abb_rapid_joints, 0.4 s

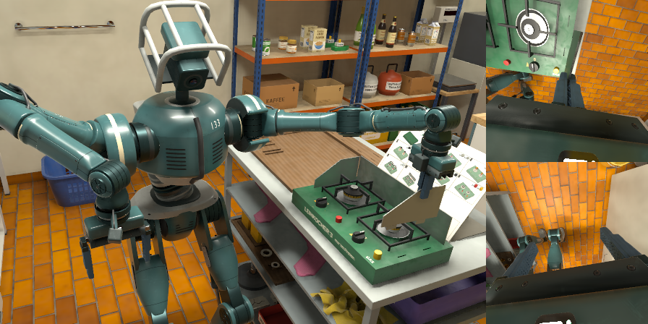R joints -23 131 23 115 -58 70 -144, 390 -303 1036, 0 0 -100, 0 -100 0, 110. L joints 101 47 -76 50 81 -112 81, 551 456 1098, 0 1 -100, 98 -18 0, 2. Torso joints 376. Base. Camera 1144 -462 1662, -76 46 -45, 50 86 4
T_ROB_R: MoveAbsJ [-23.0,130.6,23.1,115.5,-57.7,70.4,-143.8], vmax, fine, tool0;
T_ROB_R: g_MoveTo 110.0;
T_ROB_L: MoveAbsJ [101.0,47.1,-75.7,49.6,80.6,-111.9,81.3], vmax, fine, tool0;
T_ROB_L: g_MoveTo 2.4;
Set_torso [375.8];
Set_base [0.0,0.0,0.0];

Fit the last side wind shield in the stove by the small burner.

T_ROB_R: MoveAbsJ [-22.8,130.4,22.9,115.6,-57.8,70.4,-143.8], vmax, fine, tool0;
T_ROB_L: MoveAbsJ [101.1,47.2,-75.7,50.0,80.6,-112.0,81.5], vmax, fine, tool0;
T_ROB_L: g_MoveTo 0.0;
Set_base [14.7,3.9,1.0];
